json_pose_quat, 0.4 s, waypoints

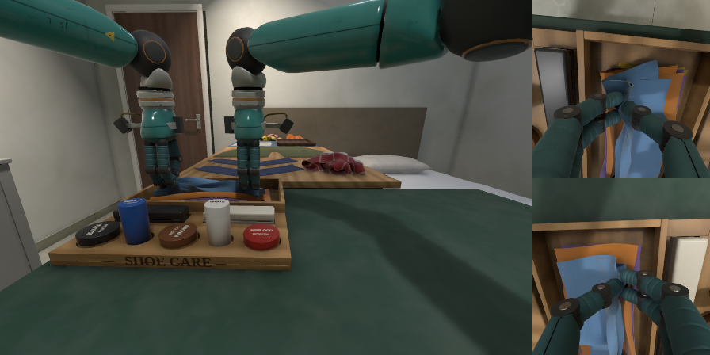R 598 32 866, 9 0 -100, -100 1 -9, 0, tips 0 -8 145, 12 7 146, -12 7 145. L 605 204 866, 8 0 -100, 100 0 8, 0, tips 0 9 145, 12 -6 146, -12 -6 145. Base. Head 0 15. Camera 192 0 985, 97 0 -26, 0 -100 0
{"right": {"position": [0.598, 0.032, 0.866], "rotation": [0.034, -0.704, 0.709, -0.032], "gripper": 0.000, "thumb": [0.000, -0.008, 0.145], "index": [0.012, 0.007, 0.146], "middle": [-0.012, 0.007, 0.145]}, "left": {"position": [0.605, 0.204, 0.866], "rotation": [0.029, 0.706, 0.707, 0.027], "gripper": 0.000, "thumb": [0.000, 0.009, 0.145], "index": [0.012, -0.006, 0.146], "middle": [-0.012, -0.006, 0.145]}, "base": [0.000, 0.000, 0.000], "head": [-0.001, 0.262]}

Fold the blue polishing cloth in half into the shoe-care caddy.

{"right": {"position": [0.594, 0.032, 0.863], "rotation": [0.027, -0.704, 0.709, -0.025], "thumb": [0.000, -0.008, 0.144], "index": [0.012, 0.006, 0.146], "middle": [-0.012, 0.006, 0.145]}, "left": {"position": [0.601, 0.204, 0.864], "rotation": [0.024, 0.706, 0.708, 0.022], "thumb": [0.000, 0.007, 0.144], "middle": [-0.012, -0.004, 0.144]}}
